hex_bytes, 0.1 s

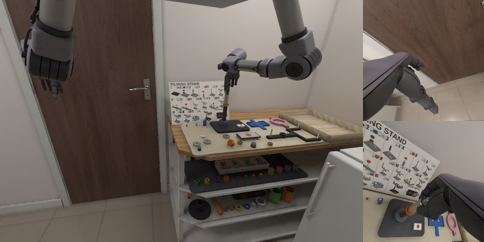R 274 224 1000, -1 100 -1, 14 1 99, 17, tips 15 30 124, 22 61 125, 5 62 125, -12 42 56, -28 39 51. L -599 199 805, 0 100 0, 44 0 -90, 96, tips 15 12 123, 26 -105 124, 5 -106 125, -16 -106 122, -40 -102 103. Base. Camera 471, 0 38 92, 100 -1 0

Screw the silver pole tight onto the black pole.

7F97FF8017FC804AA0FA7800800800800800800800800800800800800800800800800800800800800800000800800800800800800800800800800800800800800800800800800
